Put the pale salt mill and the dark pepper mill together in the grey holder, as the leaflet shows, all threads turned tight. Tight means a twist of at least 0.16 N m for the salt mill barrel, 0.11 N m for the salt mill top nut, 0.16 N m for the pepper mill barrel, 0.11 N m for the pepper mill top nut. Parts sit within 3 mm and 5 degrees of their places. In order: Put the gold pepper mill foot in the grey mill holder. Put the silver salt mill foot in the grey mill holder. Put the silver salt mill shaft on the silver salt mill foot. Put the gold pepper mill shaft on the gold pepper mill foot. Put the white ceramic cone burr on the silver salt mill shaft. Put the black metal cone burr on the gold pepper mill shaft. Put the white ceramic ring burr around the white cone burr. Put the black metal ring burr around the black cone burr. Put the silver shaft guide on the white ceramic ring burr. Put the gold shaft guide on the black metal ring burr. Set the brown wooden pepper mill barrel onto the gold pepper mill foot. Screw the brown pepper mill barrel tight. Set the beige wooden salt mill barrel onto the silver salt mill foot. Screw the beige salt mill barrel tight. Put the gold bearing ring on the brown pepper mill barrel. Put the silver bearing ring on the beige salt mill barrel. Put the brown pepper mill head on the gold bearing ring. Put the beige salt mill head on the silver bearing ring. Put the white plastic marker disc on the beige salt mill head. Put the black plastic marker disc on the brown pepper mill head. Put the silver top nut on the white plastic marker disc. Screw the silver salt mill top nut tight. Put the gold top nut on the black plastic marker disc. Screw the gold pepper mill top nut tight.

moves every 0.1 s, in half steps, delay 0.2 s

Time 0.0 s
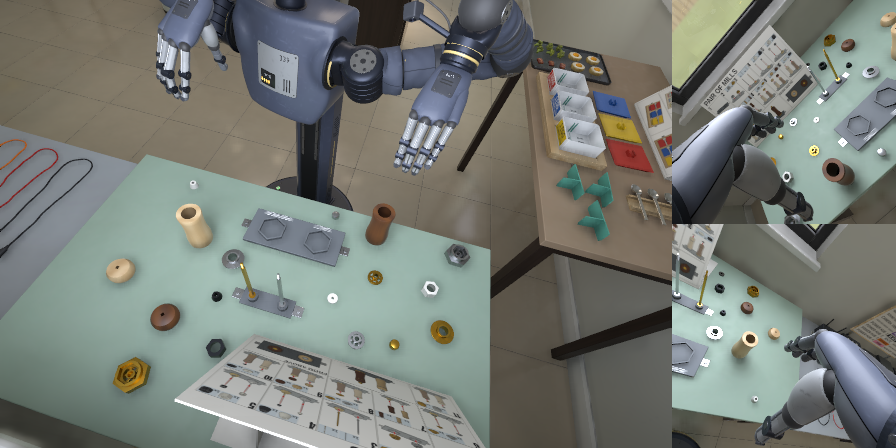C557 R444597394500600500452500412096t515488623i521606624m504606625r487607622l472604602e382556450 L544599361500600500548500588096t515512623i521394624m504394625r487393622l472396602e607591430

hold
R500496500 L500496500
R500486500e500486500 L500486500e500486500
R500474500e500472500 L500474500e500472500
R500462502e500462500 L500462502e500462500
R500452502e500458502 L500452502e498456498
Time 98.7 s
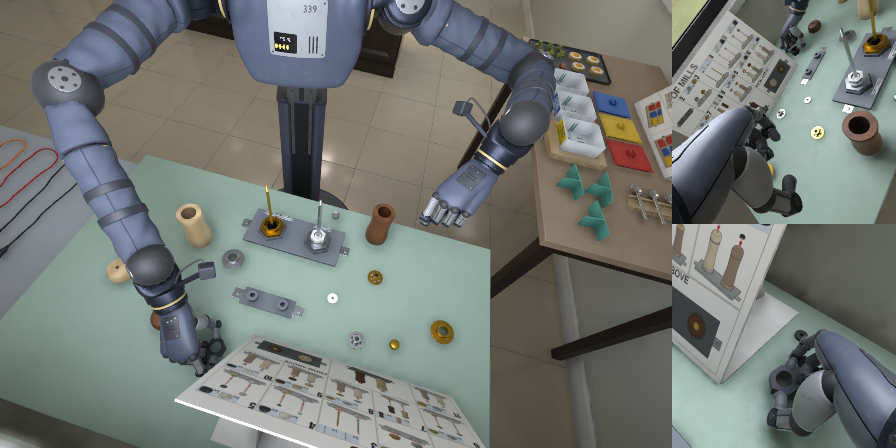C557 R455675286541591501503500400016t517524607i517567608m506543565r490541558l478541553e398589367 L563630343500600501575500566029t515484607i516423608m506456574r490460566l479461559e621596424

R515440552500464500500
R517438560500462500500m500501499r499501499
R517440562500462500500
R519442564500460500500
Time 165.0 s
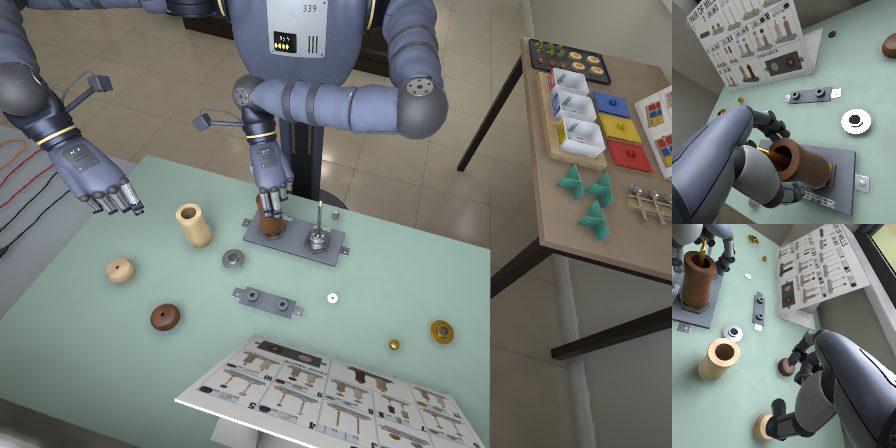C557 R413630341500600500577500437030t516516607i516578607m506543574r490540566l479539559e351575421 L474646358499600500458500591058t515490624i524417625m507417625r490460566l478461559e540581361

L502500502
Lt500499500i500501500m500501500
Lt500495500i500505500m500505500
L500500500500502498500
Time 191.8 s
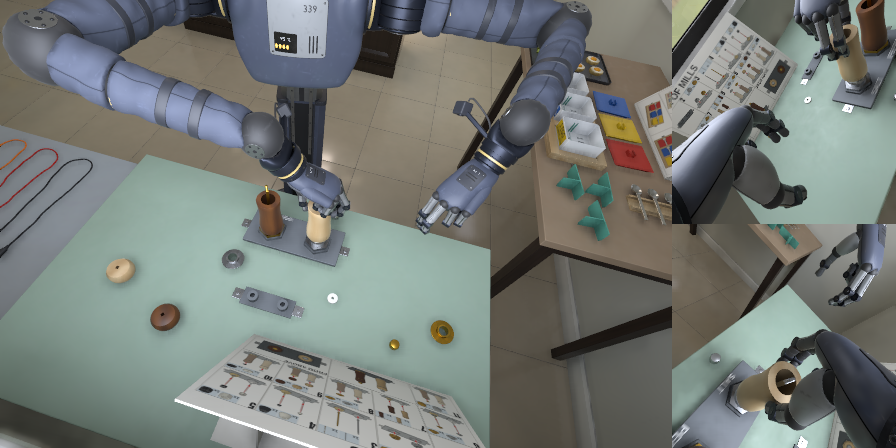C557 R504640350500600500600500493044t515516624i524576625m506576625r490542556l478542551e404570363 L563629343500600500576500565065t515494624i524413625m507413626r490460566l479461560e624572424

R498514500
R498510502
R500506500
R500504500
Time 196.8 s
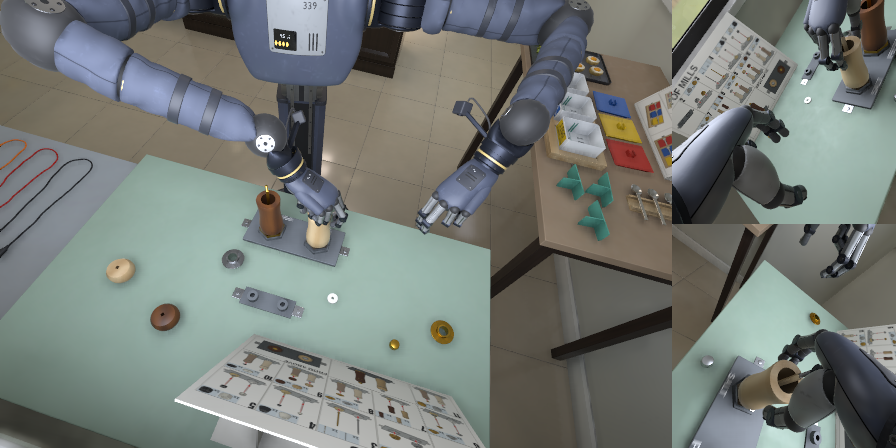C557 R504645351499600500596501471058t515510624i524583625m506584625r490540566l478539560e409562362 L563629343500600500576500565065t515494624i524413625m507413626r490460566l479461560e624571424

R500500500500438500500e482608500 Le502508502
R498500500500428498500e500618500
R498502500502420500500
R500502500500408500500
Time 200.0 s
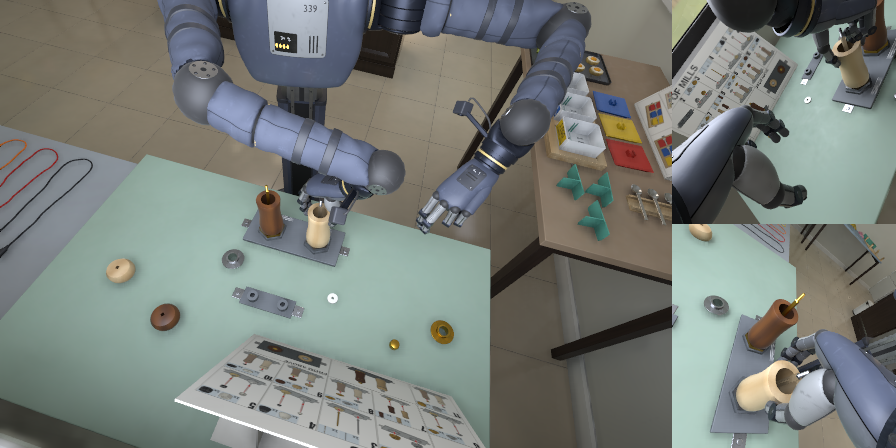C557 R504645350500600500422500563045t515517624i524576625m506576625r490540563l479539558e455583363 L563629343500600500576500565065t515494624i524413625m507413626r490460566l479461560e624573424

R498500500500610498500r500500497l500500498
R498500500500610500500r500500497l500500498
R500500500500610500500e400516495
R500500500500612500500t503521496r500501497l500501498
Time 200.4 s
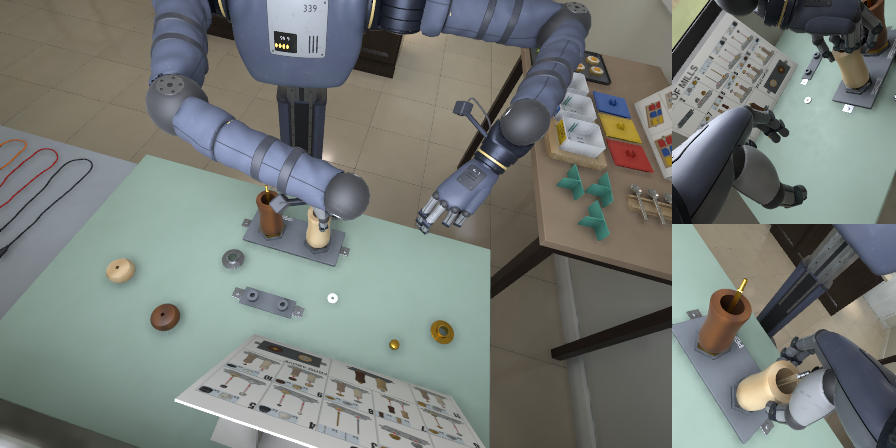C557 R504645350500600500492500600044t514517624i524576625m507576625r490540560l479540555e444588361 L563629343500600500576500565065t515494624i524413625m507413626r490460566l479461560e624573424

R498500500500612498500
R498500500498610498500e394500513
R498500500498608498500r499501499l500501498
R500500500498604498500e422466513
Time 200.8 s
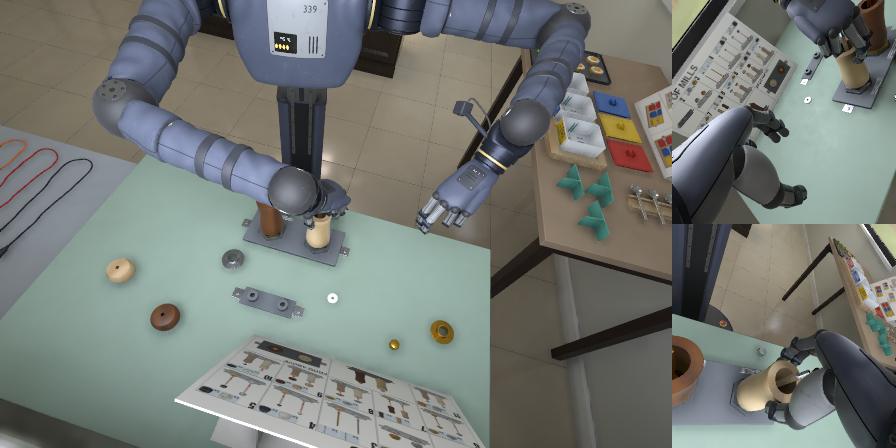C557 R504645350499600500567500574044t515517624i524576625m507576625r491541557l479540552e422592361 L563629343500600500576500565065t515494624i524413625m507413626r490460566l479461560e624573424

R500500500500590498500
R498500502500576500500r500502499e462450506
R500500502498568500500
R500500502498566500500e490454500
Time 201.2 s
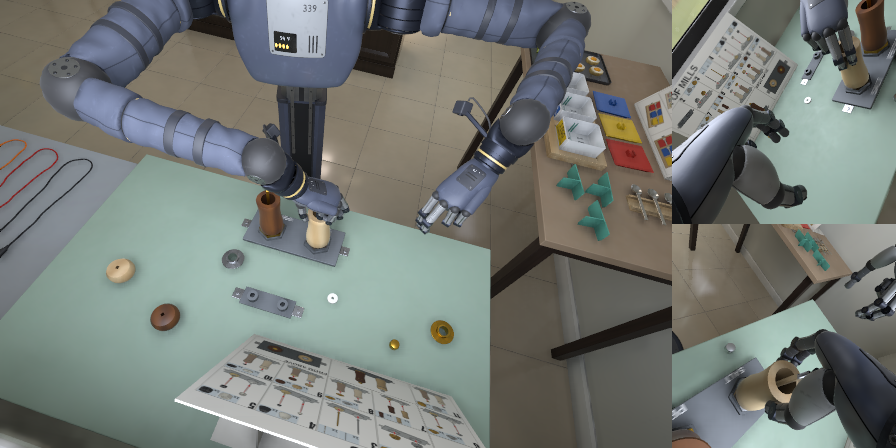C557 R504646350500600500599500512044t515517624i524576625m507576625r490542556l478541551e406586363 L563629343500600500576500565065t515494624i524413625m507413626r490460566l479461560e624573424

R498500502500566500500
R500500502500568500500
R500500500500574500500
R500500500500586500500
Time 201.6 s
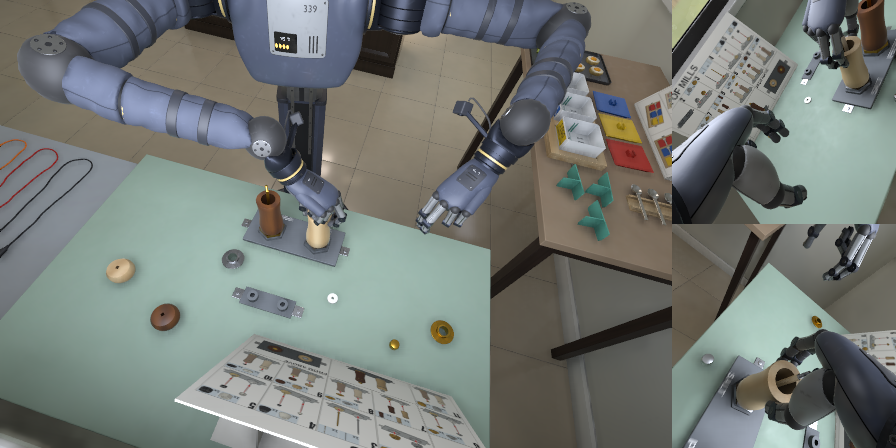C557 R504646350499600500593501464044t515517624i524576625m507576625r490543556l478541551e403578363 L563629343500600500576500565065t515494624i524413625m507413626r490460566l479461560e624573424

R500500500500596500500
R500500500500606500500e572532485
R502500500500610500500
R502500500498612502500
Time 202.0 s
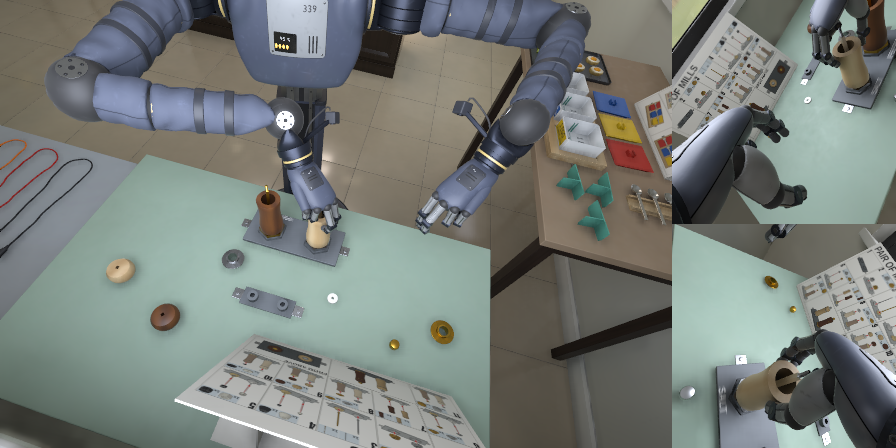C557 R504646350500600501553500415044t515517624i524576625m507576625r490543556l478541551e408585362 L563629343500600500576500565065t515494624i524413625m507413626r490460566l479461560e624573424

R500500500500602502500e596534497
R500500502500562502500
hold
hold
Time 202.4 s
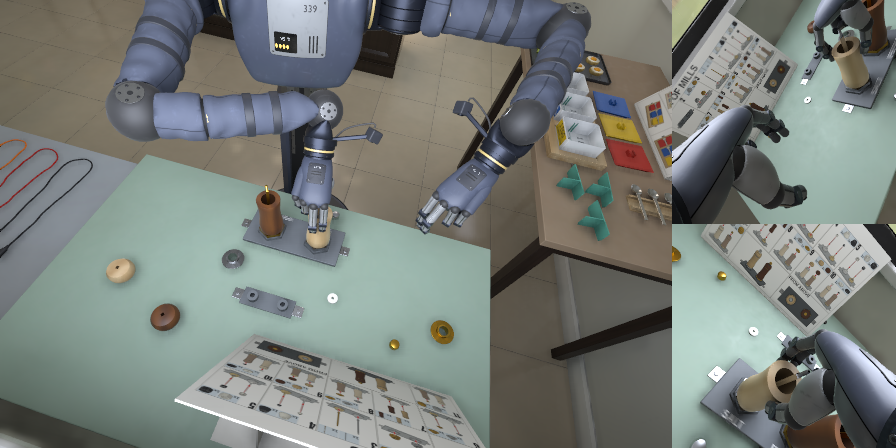C557 R504646350501600500482500402044t515517624i524576625m507576625r490543556l478541551e427592360 L563629343500600500576500565065t515494624i524413625m507413626r490460566l479461560e624573424

hold
hold
hold
Rt502515497i499493499m499493498
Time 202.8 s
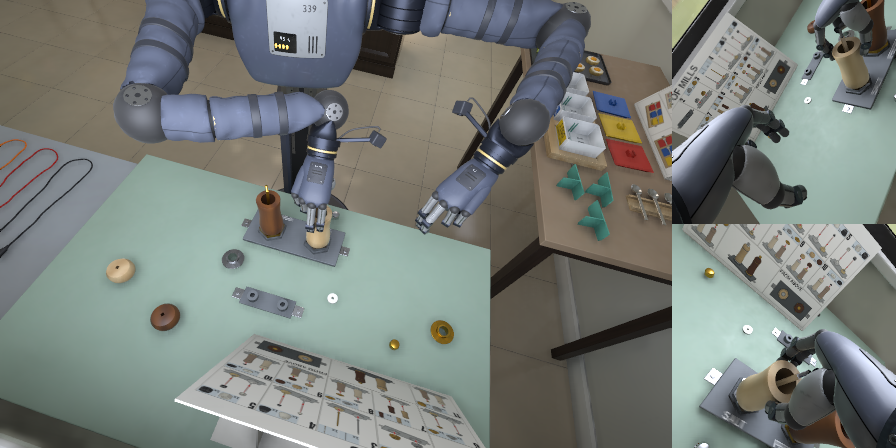C557 R504646350500600500478500402044t515517624i524576625m507576625r490543556l478541551e430593360 L563629343500600500576500565065t515494624i524413625m507413626r490460566l479461560e624573424

Rt501504500i500498500m500498500
R500498500500498500500t500499500i500501500m500501500
Rt500498500i500502500m501502500
R500500500500498500500t500497500i500503500m500503500
R500500500500490500500t500496500i500504500m500505500
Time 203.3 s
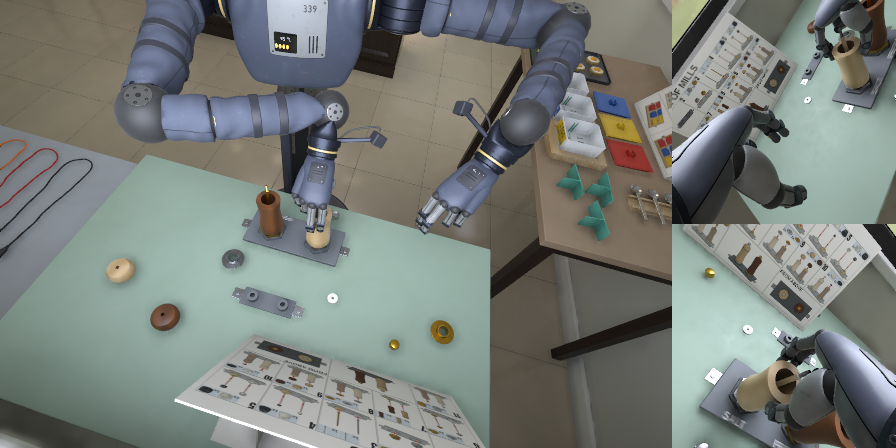C557 R504645350500600500479500402047t515515624i524577625m506576625r490543556l478541551e430593360 L563629343500600500576500565065t515494624i524413625m507413626r490460566l479461560e624573424

R500500500500452500500t500495500i500505500m500506500r500499502l501498503
R498500500500414500500t500497500m500504500r500498506l500498505
R496500500500394500500r500498504e404464507
R496500500500390500500r500498506
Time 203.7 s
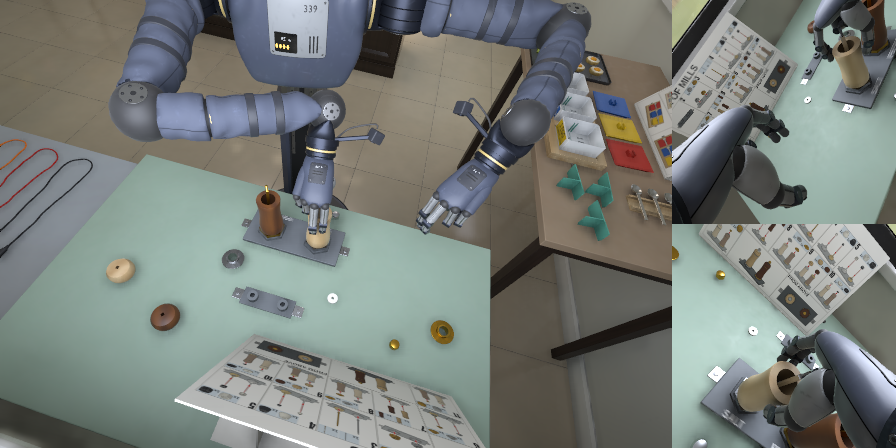C557 R504646350500600500494500400055t515511624i524581625m506582625r490543556l478541551e426592360 L563630343500600500576500565065t515494624i524413625m507413626r490460566l479461560e624573424

R498498500500390498500r500499505l500501503e418458515
R500500502500394498500e444444511
R500498500500408498500l500500503
R500496498502426498500r500500501
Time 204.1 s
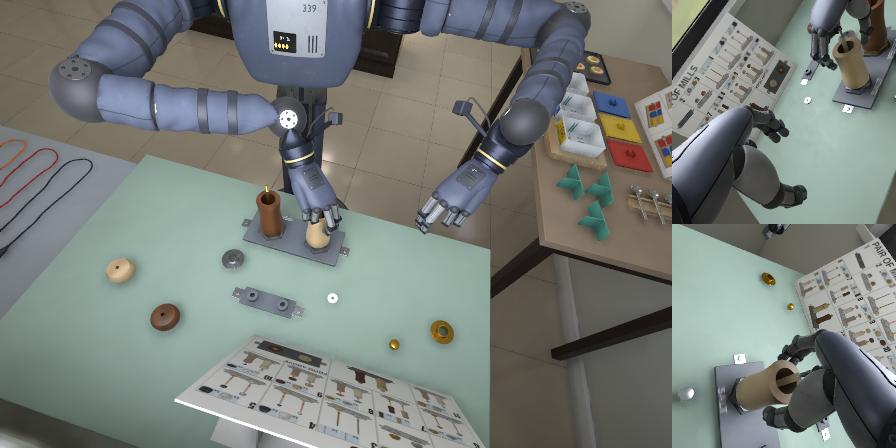C557 R504646350499600500566501425059t515510624i524583625m506583625r490540563l478539556e408584362 L563629343500600500576500565065t515494624i524413625m507413626r490460566l479461560e624573424

R500498498502436498500r500500501l501500501
R500498498500438498500l501500501
R500500498500438498500
R500500500500436500500l500499501e506560500
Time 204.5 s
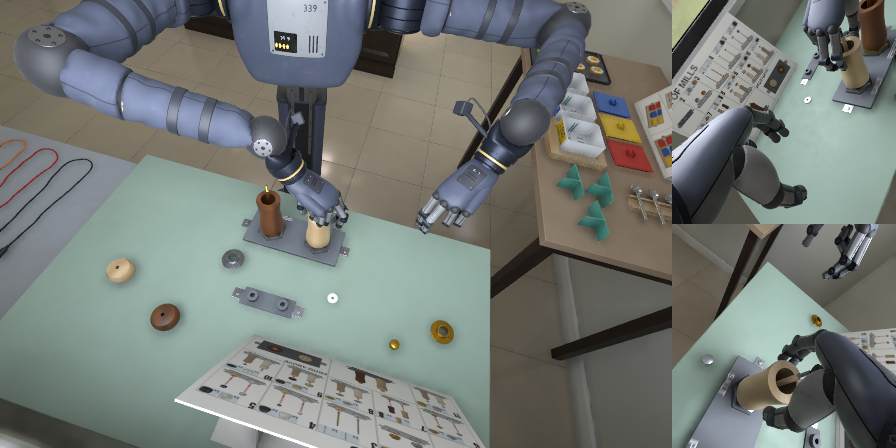C557 R504646350499600500597501475059t515510624i524583625m506583625r490540566l478540559e404574363 L563629343500600500576500565065t515494624i524413625m507413626r490460566l479461560e624573424

R500500500500434500500e512586502
R498500500500418500500e536580498
R500500500500400500500
R502500502500390500500
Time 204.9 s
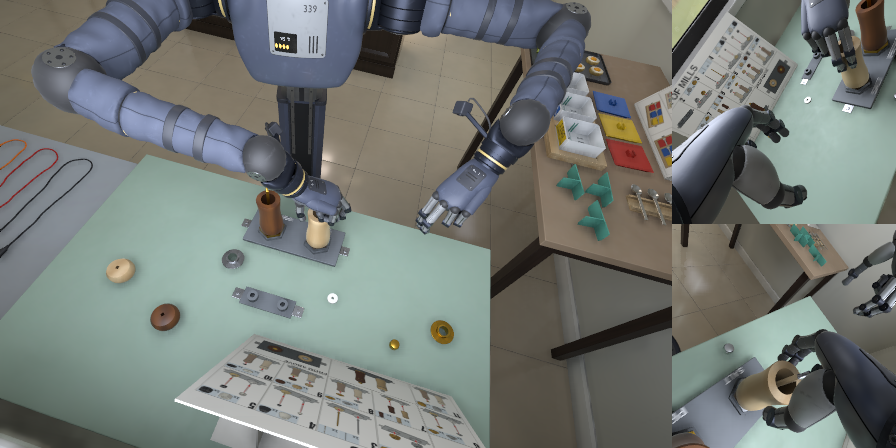C557 R504646350499600500598501521059t515510624i524583625m506583625r490540566l479539560e406584363 L563630343500600500576500565065t515494624i524413625m507413626r490460566l479461560e624573424

R502500500500388500500
R502500500500388500500e610488487
R500500500500390502500
R500500500498390502500
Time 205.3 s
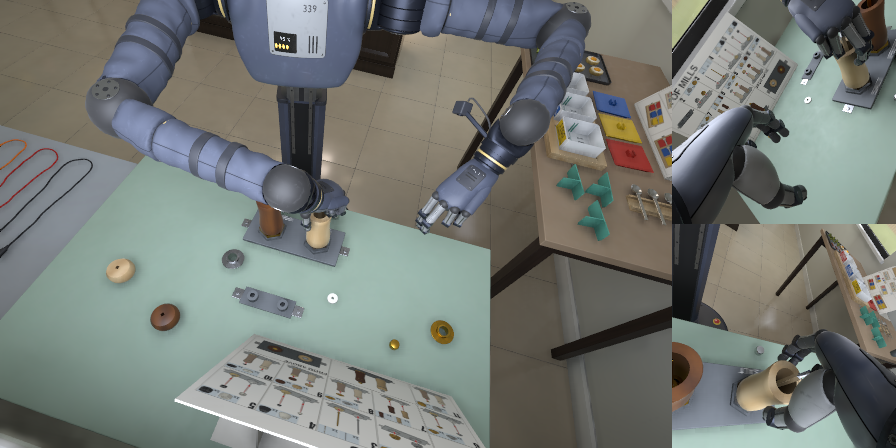C557 R504645350500600500556500583059t515510624i524583625m506583625r490540566l478539560e422592361 L563629343500600500576500565065t515494624i524413625m507413626r490460566l479461560e624573424

R500500500498388502500e600478507
R500500500496388502500
R498498498496388502500
R498500498496388502500e552470509
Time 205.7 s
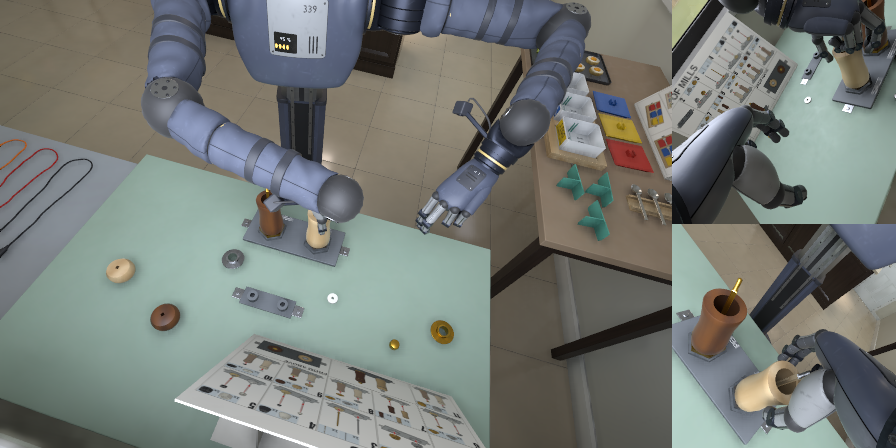C557 R504646351501600501478499598059t515510624i524583625m506583625r490540566l478539560e444589361 L563629343500600500576500565065t515494624i524413625m507413626r490460566l479461560e624573424

R498500498496394502500
R498500498498430504500
R498498498498472502500
hold
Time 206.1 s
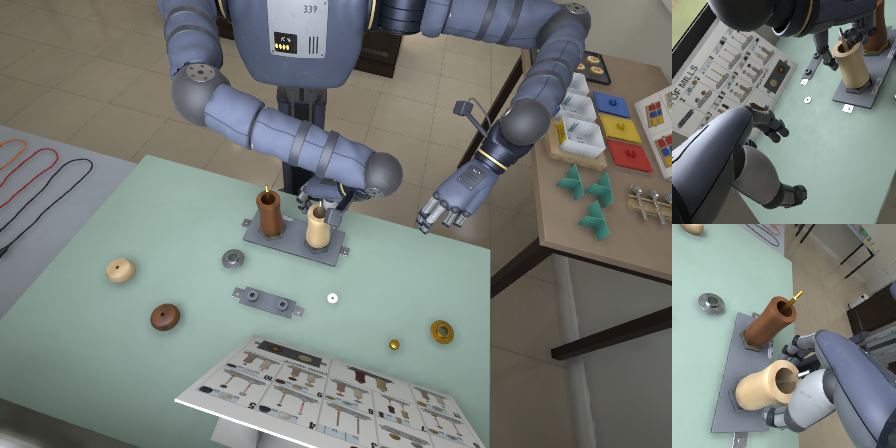C557 R504646351501600500414501552059t515510624i524583625m506583625r490540566l478539560e455583362 L563629343500600500576500565065t515494624i524413625m507413626r490460566l479461560e624573424

R500500498
Rt500504500i499496500m500497500
Rt500505500i499495500m500495500
R500500500500502500500t500505500i500495500m500495500
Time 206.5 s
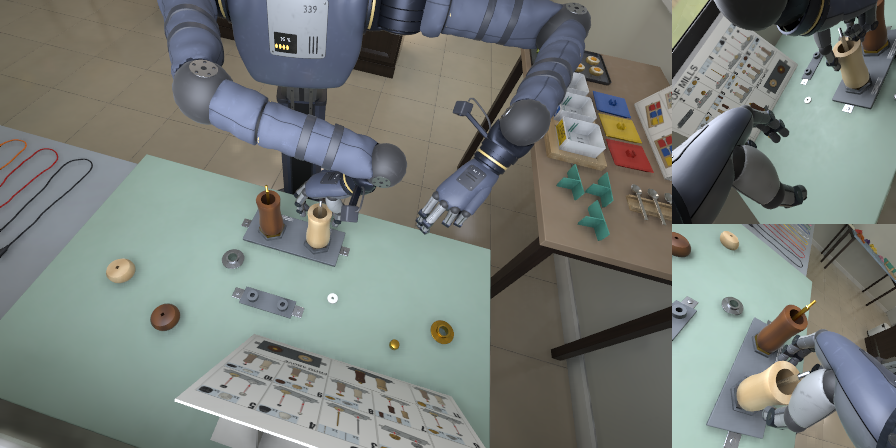C557 R504645350500600500409500541059t515510624i524583625m506583625r490540566l478539560e455582363 L563629343500600500576500565065t515494624i524413625m507413626r490460566l479461560e624573424

Rt500504500i500495500m500495500
R498500500500504500500t500504500i500495500m500495500
Rt500504500i500498500m500499500
R500500500500502500500m500498500
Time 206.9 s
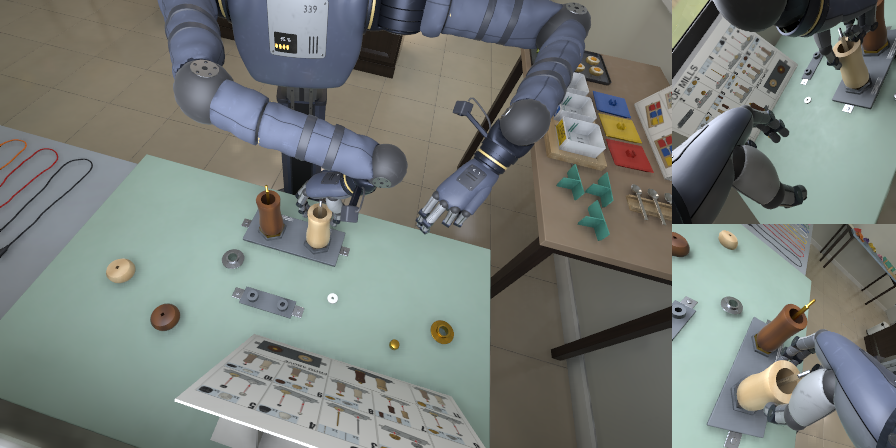C557 R504645350500600500409500542049t515515624i524578625m506578625r490540566l478539560e455582363 L563629343500600500576500565065t515494624i524413625m507413626r490460566l479461560e624573424

R502500500500502500500t501512498i500496499m500495498r500500498l501501498
R500500500500508500500t502519496i499491498m500491497r500500497
R500500500500542500500t502519496i499490498m500490497l501500497
R500500500500584500500t502520496i499488498m499488497r500500497l501500497e480518498
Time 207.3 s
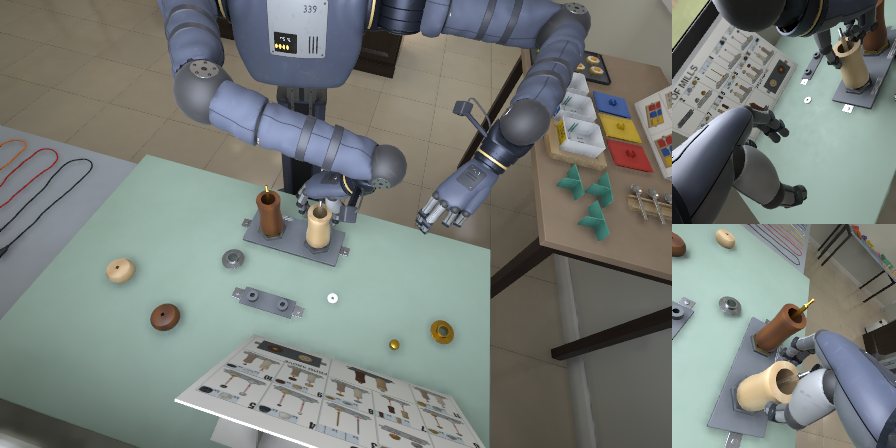C557 R504645350500600500410500543046t515516624i524577625m506578626r490540566l479539560e455583363 L563629343500600500576500565065t515494624i524413625m507413626r490460566l479461560e624573424

R498500500500606500500r500500497
R498500500500610500500r500500497l500500498
R498500500500610498500r500500497l500500498e426520487
R500500500500610498500
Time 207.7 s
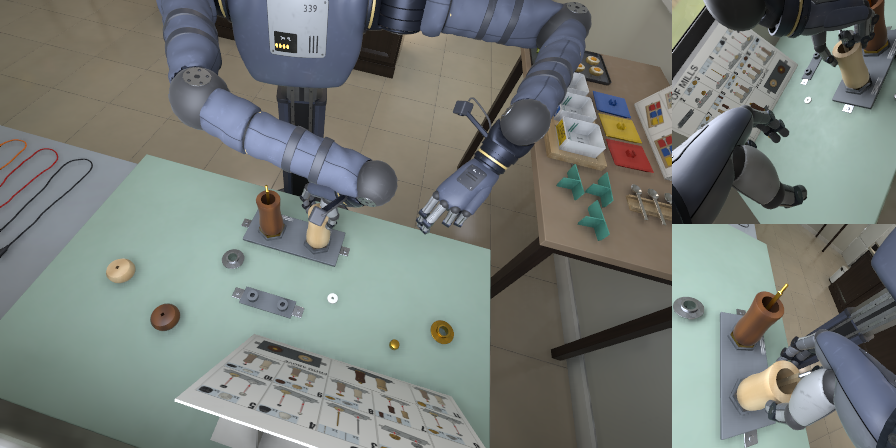C557 R504646350500600499443500582044t515517624i524576625m506577625r490540562l479540556e452586362 L563629343500600500576500565065t515494624i524413625m507413626r490460566l479461560e624573424

R500500500500610500500r500501497l500501498e400516495
R498500500500610500500
R498500500500610498500e390508507
R498500500500610498500r499501498l500501498
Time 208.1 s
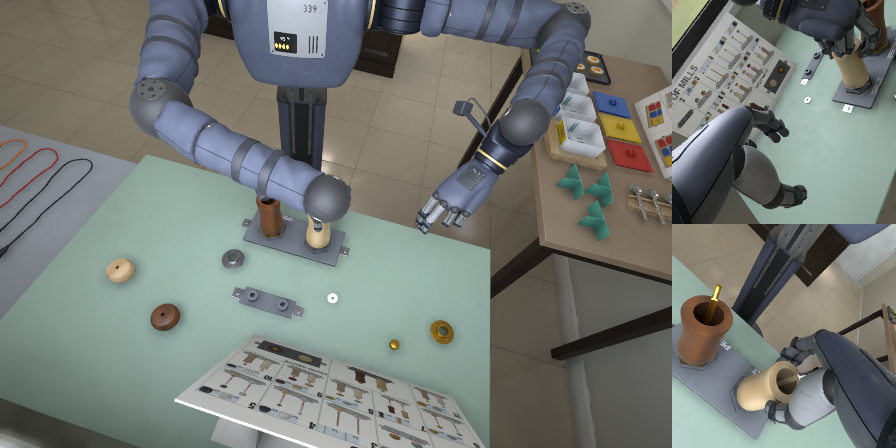C557 R504646350499600500520501598044t515517624i524576625m506576625r490540559l479540554e434590360 L563629343500600500576500565065t515494624i524413625m507413626r490460566l479461560e624573424

R498500500498608498500
R500500500498606498500e416474515
R500500500498592500500r500502499e438450509
R500500502500576500500
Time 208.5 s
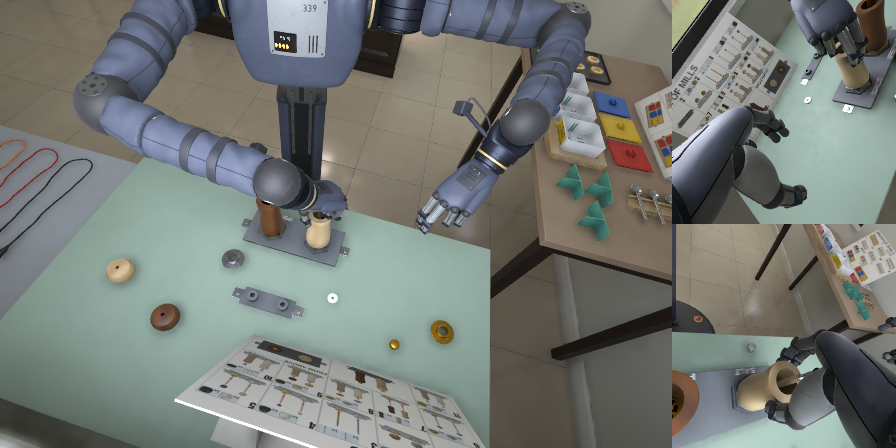C557 R504646350499600500585501553044t515517624i524576625m506576625r490541557l478541552e412591362 L563629343500600500576500565065t515494624i524413625m507413626r490460566l479461560e624573424

R500500502500568500500e480454502
R498500500500568500500 Le500496502
R498500500500568500500
R500500502500566500500
